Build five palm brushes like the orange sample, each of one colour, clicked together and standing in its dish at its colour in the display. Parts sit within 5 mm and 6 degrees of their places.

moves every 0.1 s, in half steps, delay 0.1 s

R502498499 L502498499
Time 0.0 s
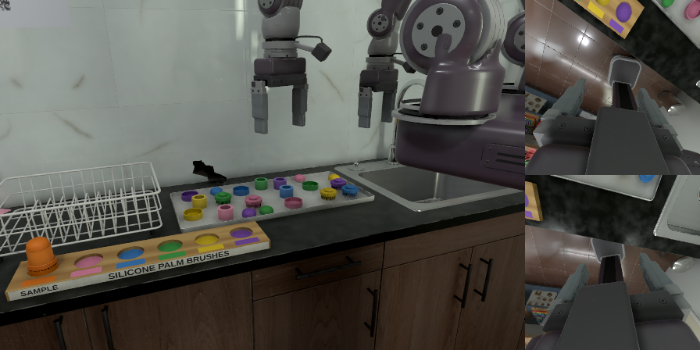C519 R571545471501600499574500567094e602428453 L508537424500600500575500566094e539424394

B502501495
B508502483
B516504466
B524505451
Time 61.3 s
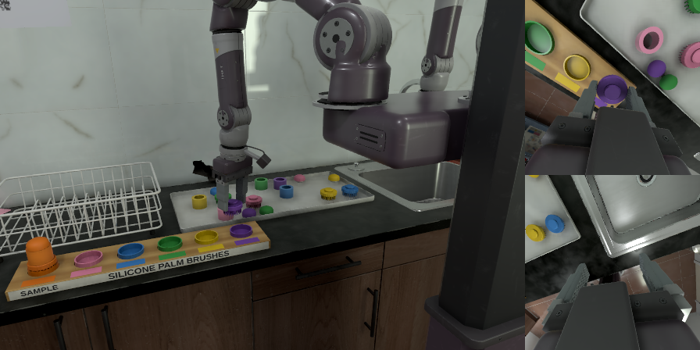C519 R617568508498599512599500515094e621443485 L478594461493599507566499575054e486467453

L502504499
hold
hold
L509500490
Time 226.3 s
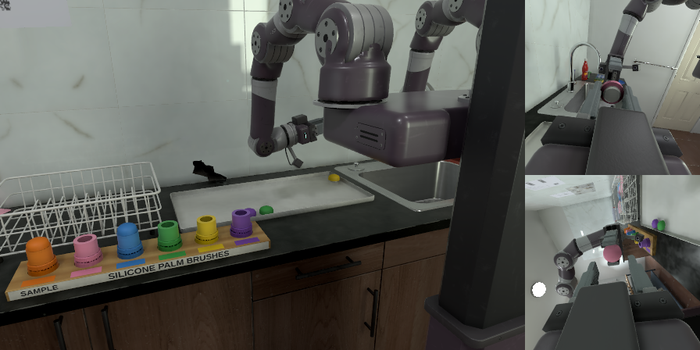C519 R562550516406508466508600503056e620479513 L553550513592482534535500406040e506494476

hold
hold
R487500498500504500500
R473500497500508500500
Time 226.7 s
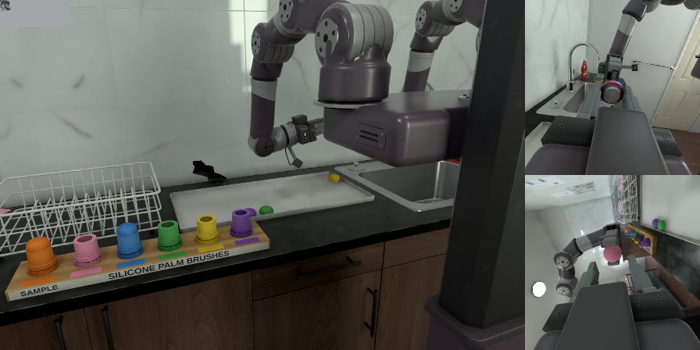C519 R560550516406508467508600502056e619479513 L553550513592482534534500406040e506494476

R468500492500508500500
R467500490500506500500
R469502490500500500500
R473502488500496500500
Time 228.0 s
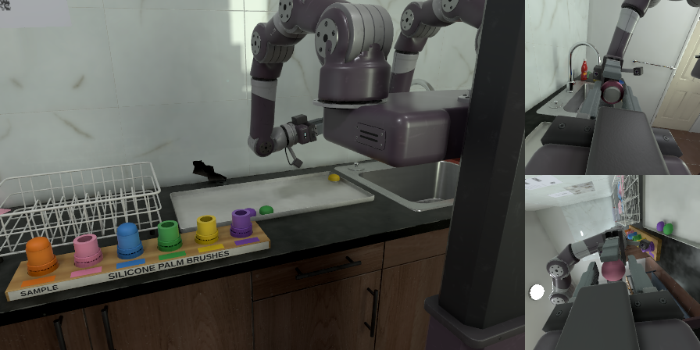C519 R548551513406508466508600503056e609480512 L553550513592482534534500406040e506494476

hold
hold
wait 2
L501498497500500500516
hold
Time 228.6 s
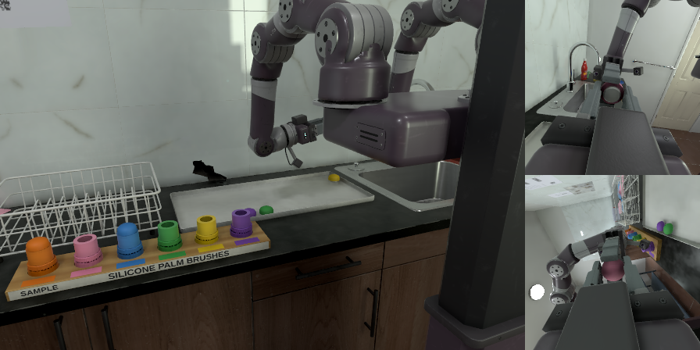C519 R548551513406508466508600503040e609480512 L553550513592482534534500406040e506494476

hold
hold
L497498499
L485498493499500503500
L469500485499500504500
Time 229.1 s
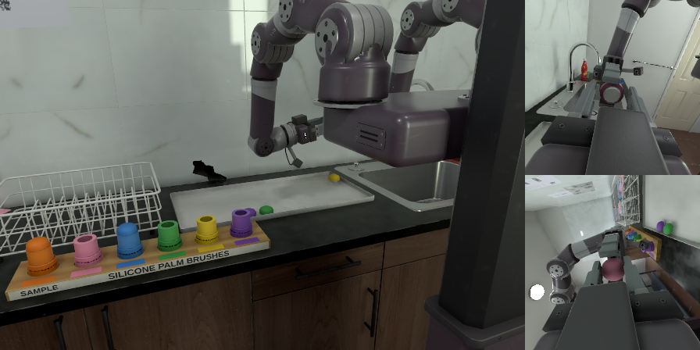C519 R548551513406509466508600503040e609480512 L552550513592482534534500406056e506494476

L457500481498500507500
L453500481496500508500
L452500479496500508500
L452500483497498510500
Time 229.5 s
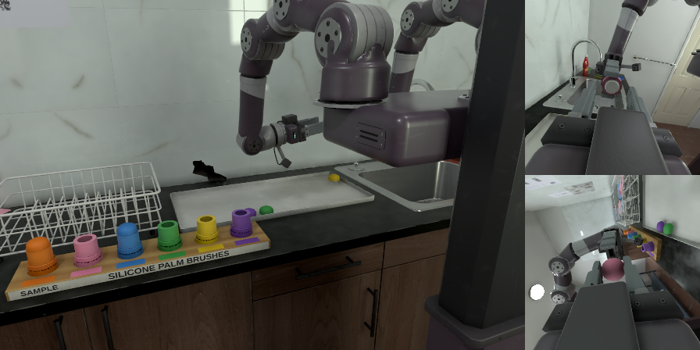C519 R548551513406509466508600503040e609480512 L544550510593486534534499406056e500492472

L456500501497492510500
R501498502502500499500 L463500522497484510500
R500498517510508499500 L468502543496474512500
R495500534519516500500 L471502555494468513500
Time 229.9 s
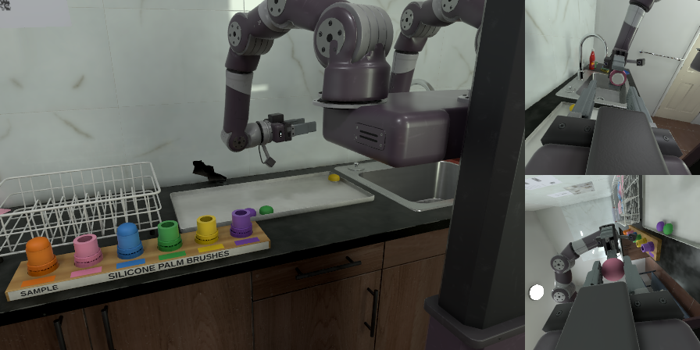C519 R548551514406509467509600504040e610479511 L533551512590495543543500410056e494488467

R493500545523522498500 L467500556493466511500
R492500549527524497500 L460500554491464512500
R495500553528524494500 L455502552491464512500
R500502555527524493500 L453502546491464510500
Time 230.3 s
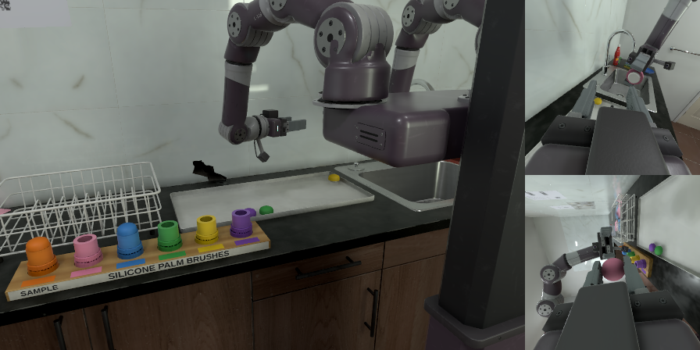C519 R546551523403514482511598519040e610477511 L526551523578505562562500422056e494484467

R503502556526524491500 L450500543491464510500
R505500556528526488500 L446502538489464510500
R511500555528526488500 L444502533488464508500
R515500554525524487500 L440500530488464508500
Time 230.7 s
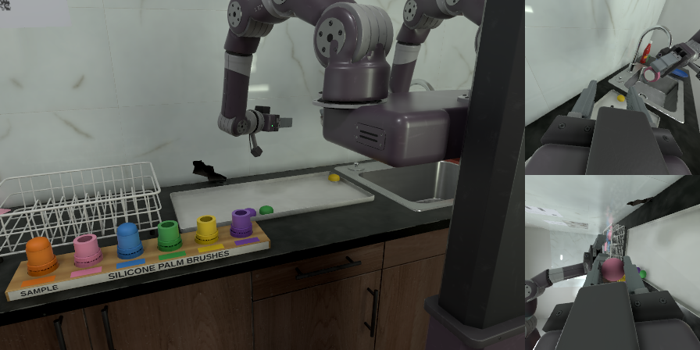C519 R546552535403522504522591535040e610474509 L514552533559515579580500441056e494479466

R519500555524524485500 L439502526487464507500
R521500554526522482500 L437502520487464507500
R525500553525522481500 L437502514487464505500
R529502551522524479500 L438500509487464505500
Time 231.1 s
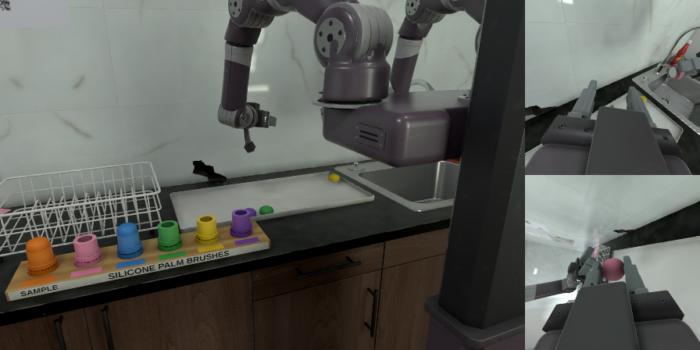C519 R549552548408530525539579547040e611471508 L500553539535525590593500464056e495474465

R534500549520524478500 L436502504486464503500
R538500548519522476500 L434502500486464503500
R540500547519522474500 L436502493486464503500
R543502544519522474500 L438500488485464501500
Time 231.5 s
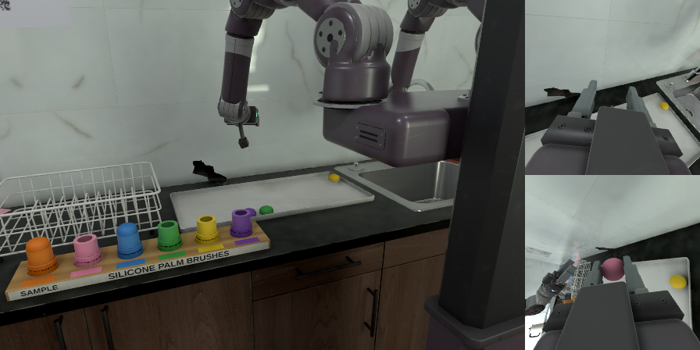C519 R556553560419538545559563551040e611467506 L486554541510535593599500489056e496469464

R548500540516522473500 L440502485485464499500
R553500536513522472500 L440502481485466499500
R556500531510520469500 L445502475485464499500
R557500529510520469500 L447500470486464496500
